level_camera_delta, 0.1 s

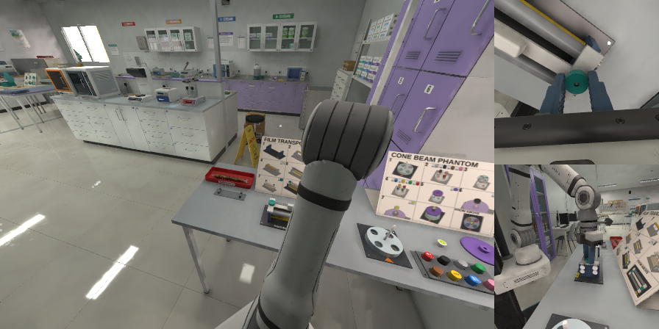R 296 547 470, 0 100 0, 93 0 38, 27. Base. Camera 638, 0 55 83, 100 0 0

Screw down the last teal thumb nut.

R500500500501505500494 B500500500
